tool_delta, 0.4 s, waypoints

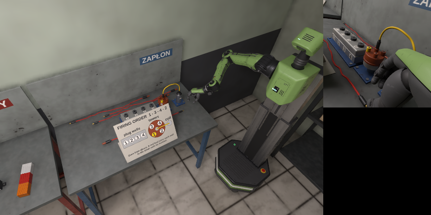R 225 1188 1132, -31 93 -20, -87 -19 45, 28, tips 15 25 125, 24 68 125, 6 68 125, -10 40 67. Base. Camera 1348, -1 75 67, 100 1 0

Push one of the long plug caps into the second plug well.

R499500500500500500501t500500500i500500500m500500500r500500500 B500500582
